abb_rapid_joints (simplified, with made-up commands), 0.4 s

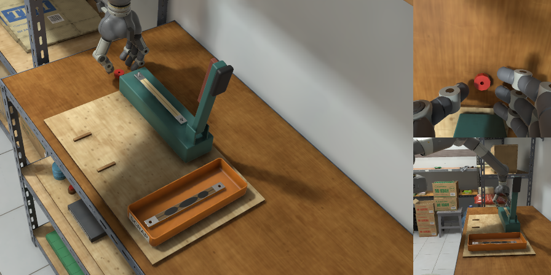R joints -9 65 -22 72 13 56 -4, 725 -52 52, 0 0 -100, 86 -51 0, 39, tips 0 -32 176, 30 30 178, 0 30 178, -30 30 178. Torso joints 873. Base. Camera -392 -663 1086, 67 19 -72, 38 -92 11
MoveAbsJ [-8.9,65.2,-22.4,72.2,12.6,55.9,-4.4], v10, fine, tool0;
g_MoveTo 39.0;
Set_thumb [0.0,-32.0,176.0];
Set_index [30.3,30.3,177.8];
Set_middle [0.0,30.3,177.8];
Set_ring [-30.3,30.4,177.8];
Set_torso [872.9];
Set_base [0.0,0.0,0.0];

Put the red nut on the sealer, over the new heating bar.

MoveAbsJ [-8.6,68.1,-21.9,70.7,14.0,54.2,-2.6], v80, fine, tool0;
g_MoveTo 39.8;
Set_thumb [0.0,-32.5,176.1];
Set_index [30.3,30.7,177.9];
Set_middle [0.0,30.7,177.9];
Set_ring [-30.3,30.8,177.9];
